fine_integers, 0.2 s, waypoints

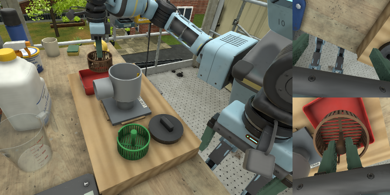R 402 -593 219, 1 0 -100, -42 -91 0, 17. L 432 -20 234, 0 0 -100, 0 -100 0, 110. Base. Camera 679 -16 530, -53 -55 -65, -76 64 8
40219,-59256,21853,-30656,6833,-97,1653,43151,-2040,23378,-31411,1,-12,11000,0,0,0

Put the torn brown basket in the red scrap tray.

40246,-59389,19053,-30640,6966,-224,0,43154,-1998,23390,-31412,-2,-12,11000,-5,6,2
